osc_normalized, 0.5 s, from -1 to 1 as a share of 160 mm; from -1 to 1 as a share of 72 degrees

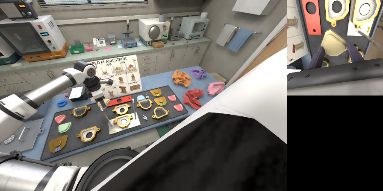R 670 -33 151, 0 0 -100, -100 1 0, 59. Base. Camera 235 -44 611, 55 -37 -75, -56 -83 0

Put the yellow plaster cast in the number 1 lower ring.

[-0.269, -0.145, 0.262, 0.004, -0.006, 0.568, 0.03, 0.000, 0.000, 0.000]
